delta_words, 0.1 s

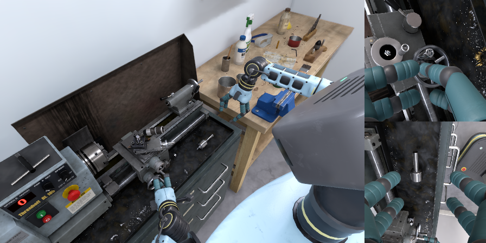R 189 665 664, -29 96 -6, 72 17 -67, 56, tips 19 -36 131, 19 36 131, -19 36 131, -19 -36 131. L -99 752 379, -27 50 82, 4 86 -51, 0, tips 1 0 133, 19 -13 106, -19 -13 105, -19 13 106. Camera 857, -2 73 68, 100 3 0

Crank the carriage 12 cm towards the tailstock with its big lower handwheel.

R right 0 close 1t500500500i500500500m500500500r500499500 L left 1 down 2 away 2 tipaway 0t500500500i500500500m500500500r500499499
